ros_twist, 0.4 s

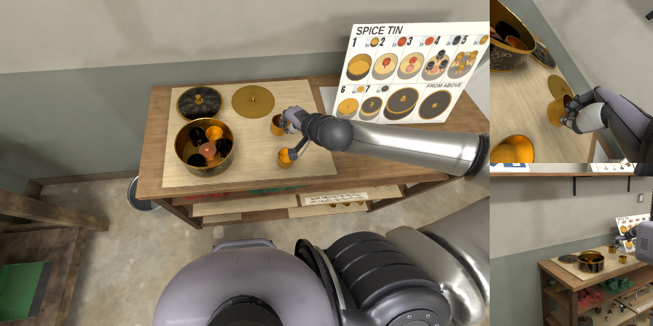R 457 -158 103, 24 9 -97, 91 32 26, 0, tips 13 33 104, 20 45 105, 6 46 105, -8 34 50. Base. Head -5 64. Camera 112 -8 594, 44 -4 -90, -9 -100 0

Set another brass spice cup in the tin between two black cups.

twist: {linear: {x: -0.016, y: 0.174, z: 0.068}, angular: {x: 0.00, y: 0.00, z: 0.63}}
gripper: {position: 0.000}
thumb: {thumb_x: 0.000, thumb_y: 0.000, thumb_z: 0.000}
index: {index_x: 0.001, index_y: -0.003, index_z: -0.001}
middle: {middle_x: 0.000, middle_y: 0.000, middle_z: 0.000}
ring: {ring_x: 0.000, ring_y: 0.000, ring_z: -0.003}
cmd_vel: {linear: {x: 0.000, y: 0.000}, angular: {z: 0.000}}
head: {pan: 0.00, tilt: 0.00}
